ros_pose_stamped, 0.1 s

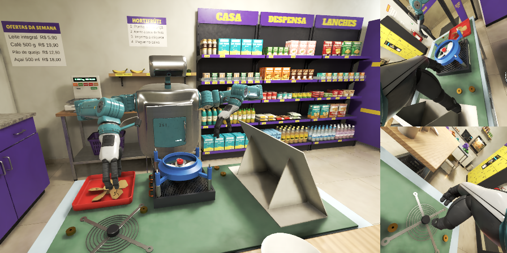R 709 -230 973, -2 2 -100, 100 -9 -2, 50, tips 15 14 124, 24 80 125, 6 79 125. L 418 235 995, 1 0 -100, -57 82 0, 96, tips 15 12 123, 24 -106 124, 6 -106 126. Base. Camera 1263 -117 1291, -94 20 -28, 21 98 -1
right_pose: {position: {x: 0.7086, y: -0.2296, z: 0.9731}, orientation: {x: -0.737, y: -0.676, z: -0.002, w: 0.014}}
right_gripper: {position: 0.0504}
right_thumb: {thumb_x: 0.0152, thumb_y: 0.0140, thumb_z: 0.1242}
right_index: {index_x: 0.0237, index_y: 0.0796, index_z: 0.1250}
right_middle: {middle_x: 0.0060, middle_y: 0.0791, middle_z: 0.1255}
left_pose: {position: {x: 0.4180, y: 0.2349, z: 0.9950}, orientation: {x: -0.296, y: 0.955, z: -0.002, w: 0.003}}
left_gripper: {position: 0.0960}
left_thumb: {thumb_x: 0.0151, thumb_y: 0.0120, thumb_z: 0.1230}
left_index: {index_x: 0.0241, index_y: -0.1058, index_z: 0.1240}
left_middle: {middle_x: 0.0062, middle_y: -0.1064, middle_z: 0.1256}
base: {forward: 0.0000, left: 0.0000, turn_left: 0.000}

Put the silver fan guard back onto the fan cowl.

right_pose: {position: {x: 0.7258, y: -0.2508, z: 0.9341}, orientation: {x: -0.728, y: -0.686, z: -0.002, w: 0.007}}
right_gripper: {position: 0.0507}
right_thumb: {thumb_x: 0.0151, thumb_y: 0.0139, thumb_z: 0.1242}
right_index: {index_x: 0.0238, index_y: 0.0798, index_z: 0.1250}
right_middle: {middle_x: 0.0061, middle_y: 0.0798, middle_z: 0.1248}
left_pose: {position: {x: 0.4182, y: 0.2349, z: 0.9949}, orientation: {x: -0.296, y: 0.955, z: -0.001, w: 0.002}}
left_thumb: {thumb_x: 0.0150, thumb_y: 0.0122, thumb_z: 0.1234}
left_index: {index_x: 0.0241, index_y: -0.1062, index_z: 0.1249}
left_middle: {middle_x: 0.0063, middle_y: -0.1066, middle_z: 0.1256}
